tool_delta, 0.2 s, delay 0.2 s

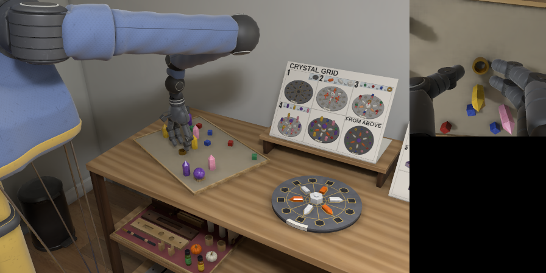R -159 921 1615, 1 100 -1, -57 2 82, 42, tips 0 -33 177, 15 32 178, -15 32 178. Base. Camera 981, -3 48 87, 100 7 0

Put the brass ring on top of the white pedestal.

R500502509500500500501t500500500i500500500m500500500 B500500500
